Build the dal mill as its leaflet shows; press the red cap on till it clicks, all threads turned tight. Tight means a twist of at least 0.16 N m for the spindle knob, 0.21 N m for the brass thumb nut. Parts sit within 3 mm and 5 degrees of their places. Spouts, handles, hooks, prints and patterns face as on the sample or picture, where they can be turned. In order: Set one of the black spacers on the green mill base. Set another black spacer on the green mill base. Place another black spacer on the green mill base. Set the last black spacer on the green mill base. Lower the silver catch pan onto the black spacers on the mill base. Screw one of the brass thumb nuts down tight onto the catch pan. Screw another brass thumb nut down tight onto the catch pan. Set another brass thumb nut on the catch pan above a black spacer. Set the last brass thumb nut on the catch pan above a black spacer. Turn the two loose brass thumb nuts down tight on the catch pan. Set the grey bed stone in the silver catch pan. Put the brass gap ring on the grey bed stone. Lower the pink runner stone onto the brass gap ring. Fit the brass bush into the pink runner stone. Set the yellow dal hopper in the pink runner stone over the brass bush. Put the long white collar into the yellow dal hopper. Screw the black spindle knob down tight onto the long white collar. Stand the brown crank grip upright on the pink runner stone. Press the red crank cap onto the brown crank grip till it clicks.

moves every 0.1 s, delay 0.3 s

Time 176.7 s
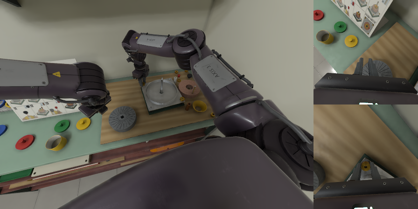C554 R479628385500600500561500579026e528542331 L431608321459586529558500582015e412506262 E475554

R500500497500552500500e495502499
R500500497500553500500
R500500497500553500500e496501499
R500500497500553500500
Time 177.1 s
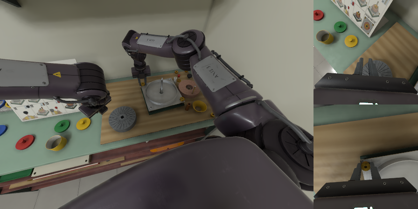C554 R479628385500600500599500510026e528543331 L431608321459586529558500582015e412507262 E475554

R500500497500553500500e496501499
R500500497500552500500
R500500497500552500500e496502499
R500500498500553500500
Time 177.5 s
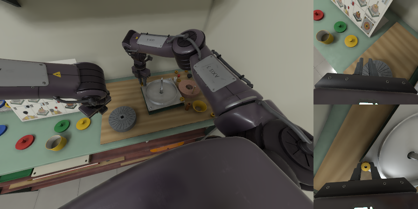C554 R479628385500600500568500427026e528542331 L431608321459586529558500582015e412506262 E475554

R500500498500553500500e495503499
R500500498500553500500
R500500498500553500500e494503498
R500500498500553500500e493500497
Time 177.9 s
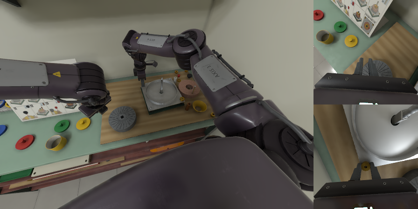C554 R479628385500600500494500400026e528542331 L431608321459586529558500582015e412506262 E475554

R500500498500552500500e493501497
R500500498500553500500
R500500498500553500500e494504498
R500500498500550500512
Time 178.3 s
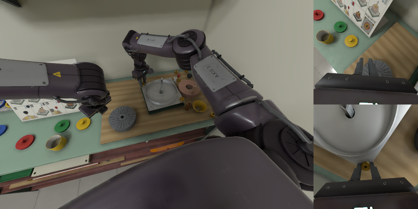C554 R479628385500600500430500428026e528542331 L431608321459586529558500582015e412507262 E475554

R500500498500536500500
R500500498500520500500
R500500498500509500500
hold
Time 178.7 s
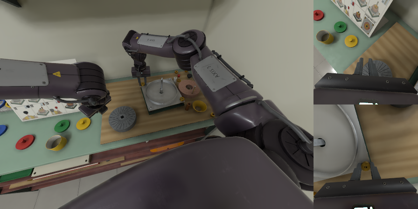C554 R479628385500600500400500499026e528543332 L431608321459586529558500582015e412507262 E475554

R501499498
hold
hold
hold
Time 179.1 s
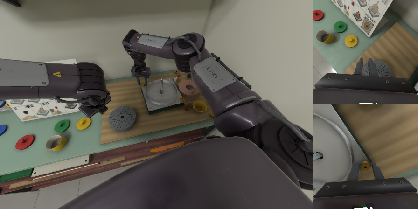C554 R479629385500600500402500518038e528544331 L431608321459587529558500582015e412506262 E475554

hold
R501499498500494500500
R501499498500486500500
R501499498501470500500
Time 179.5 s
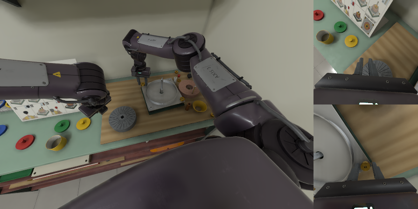C554 R479628385500600500402500518038e528544331 L431608321459586529558500582015e412506262 E475554

R501499497501455500500
R501499498500449500500e494490497
R501500498500448500500
R500499498500447500500
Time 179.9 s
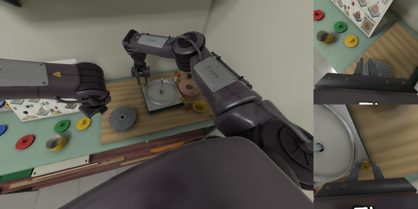C554 R479628385500600500401500483038e529542331 L431608321459587529558500582015e412506262 E475554

R501499498500447500500
R501499498500448500500e494500498
R501499498500448500500e495505499
R501500498500447500500e495504499
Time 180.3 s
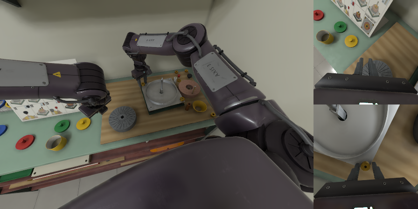C554 R479628385500600500436500423038e528538331 L431608321459586529558500582015e412506262 E475554

R501499498501447500500e495503499
R501499498501448500500e495503499
R501500498500448500500e495504499
R501499498500447500500e495504499
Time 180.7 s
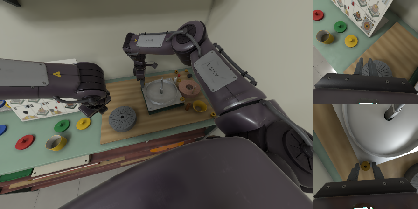C554 R479628385500600500522500402038e528537330 L431608321459586529558500582015e412506262 E475554

R501499498500447500500e495504499
R501499498500447500500e495504499
R501499498500447500500
R501499498500448500500e495504499
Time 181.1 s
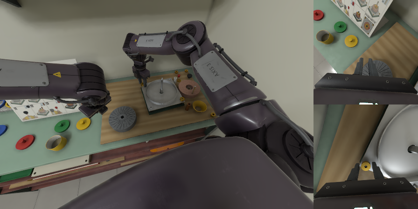C554 R479628385500600500580500440038e528537330 L431608321459587529558500582015e412507262 E475554

R501499498500448500500
R501500498500447500500e495504499
R500499499500447500500e497506500
R501500499500448500500e497506500
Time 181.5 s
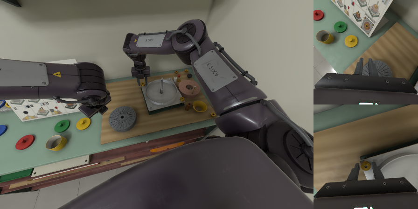C554 R479628385500600500596500527038e528536330 L431608321459586529558500582015e412506262 E475554

R501499498500447500500e496502499
R501499498500447500500e496503499
R501499498500447500500e496503499
R501499498500448500500e495503499
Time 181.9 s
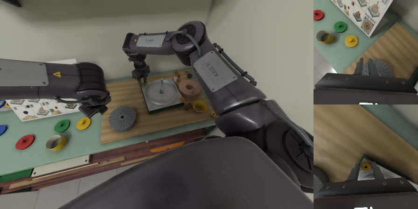C554 R479628385500600500547500588038e528537330 L431608321459587529558500582015e412506262 E475554

R501499498500450500462e495503499
R501500498500464500500
R501499498500480500500
R500498498500491500500
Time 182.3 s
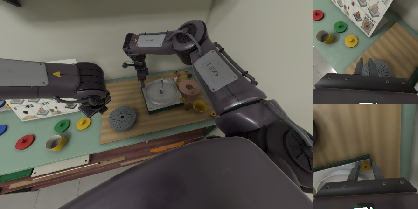C554 R479628385500600500468500595038e528537330 L431608321459586529558500582015e412506262 E475554

hold
hold
hold
hold
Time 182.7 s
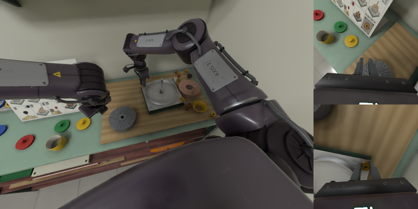C554 R479628385500600500443500582026e528536330 L431608321459587529558500582015e412506262 E475554

R501499498
R501499498500501500500
R501499498500506500500
R500499498500514500500
R500499498500530500500
R500499498500544500500
R500499498500550500500
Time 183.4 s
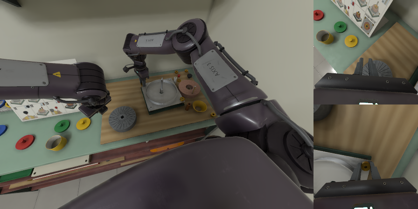C554 R479628385500600500446500584026e528536330 L431608321459586529558500582015e412506262 E475554

R501499498500551500500
R501499498500552500500
R501499498500552500500e496507500
R501499498500551500500
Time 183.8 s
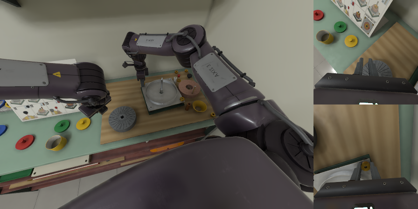C554 R479628385500600500512500599026e528541331 L431608321459586529558500582015e412506262 E475554

R500499498500551500500e495501499
R500499497500552500500
R500499497500552500500e497502500
R500499497500551500500e496500499
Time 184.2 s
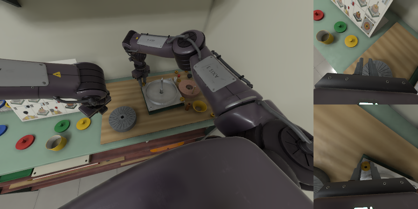C554 R479629385500600500579500561026e528542331 L431608321459586529558500582015e412507262 E475554

R500499497500551500500e494501498
R500499497500551500500
R500499497500551500500e495505499
R500499498500552500500e495502499
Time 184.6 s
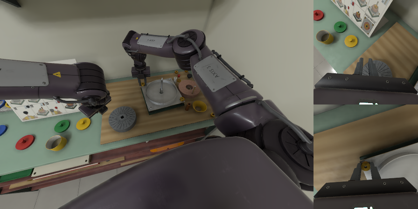C554 R479628385500600500599500486026e528542331 L431608321459587529558500582015e412506262 E475554

R500499498500552500500e495502499
R500499498500551500500e495503499
R500499498500551500500e495503499
R500499498500551500500e494501498
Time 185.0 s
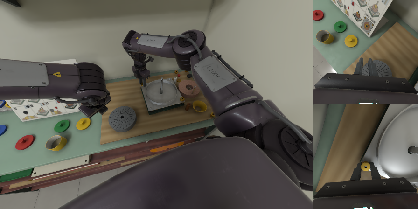C554 R479629385500600500567500426026e528542331 L431608321459586529558500582015e412506262 E475554

R500499498500552500500
R500499498500552500500e493505498
R500499498500552500500e494500498
R500499498500551500500e494501498
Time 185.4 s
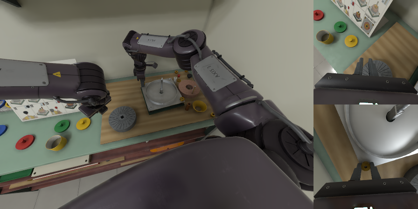C554 R479629385500600500495500400026e529542331 L431608321459586529558500582015e412506262 E475554

R500499498500550500500e494502498
R500499498500494500500e495502499 L500500499
R501499497 L500500498
hold
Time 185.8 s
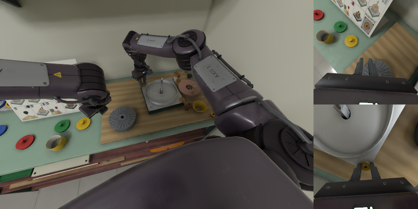C554 R479629385500600500426500433026e528542331 L431608321459587529558500582015e412507262 E475554

hold
hold
R501499497500507500500
R501499497500514500500
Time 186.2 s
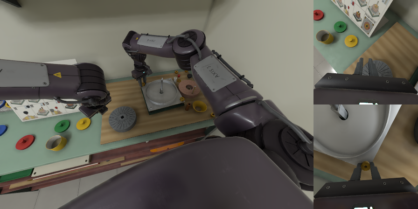C554 R479629385500600500430500429026e528542331 L431609321459586529558500582015e412507262 E475554

R501499497500511500500
hold
R501499497500503500500
hold
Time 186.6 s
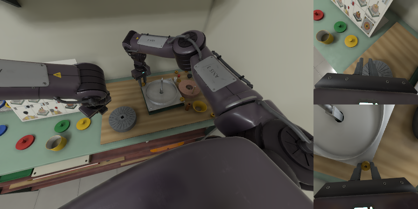C554 R479629385500600500423500437026e529542331 L431609321459587529558500582015e412507262 E475554

hold
R501499497500502500514
hold
hold
hold
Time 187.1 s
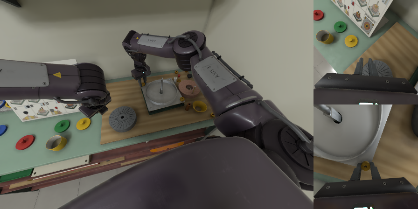C554 R479629385500600500422500438026e529543331 L431608321459586529558500582015e412507262 E475554

hold
hold
R501499498500500500500
R501499498
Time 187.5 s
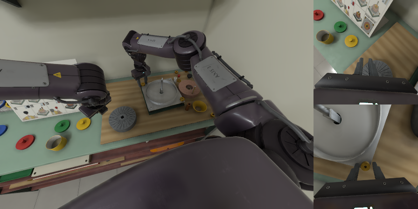C554 R479629385500600500421500439040e529543332 L431608321459586529558500582015e412507262 E475554

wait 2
R501494498500499500500 L501499499500503500500
R501488498500497500512 L501499499500507500500
R504483499499491499500e490488495 L501499499500512500500
R510481501497483497500e483486492 L502500500500516500500
R521482508497476496500 L502500500500517500500
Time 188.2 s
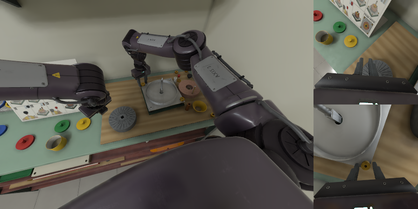C554 R479627385500600500421500438040e529542331 L431608321460587530561500579015e412507262 E475554

R532486515497473495500 L502499500500517500500
R539490517497475495500 L503499501500516500500
R541495517498478496500e493511498 L504499501500515500500
R545498515498476495500e502509502 L503499500501512500500
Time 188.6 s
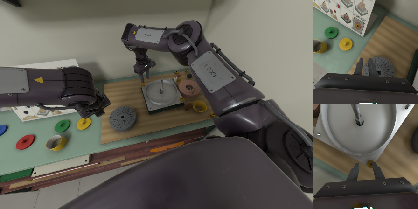C554 R488619390507600496447500415040e524537329 L432609322470587540580500560015e406506256 E475554

R549498510499472494500e517497506 L502499499500509500500
R550497504500470493500e533482508 L502499499500506500500
R549499498500469493500e541475505
R545499501501469493500e536483503
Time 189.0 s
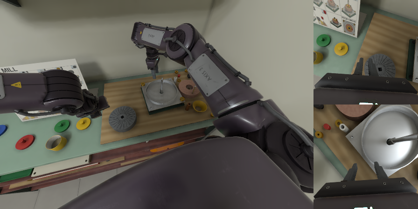C554 R507617397516599498483500401052e528536330 L433608322478587545590500544015e401506251 E475554

R541499511502469493500e528496503
R535499524502470494500e519508504
R531499535503470494500e511515505
R530501540504470494500e509518505
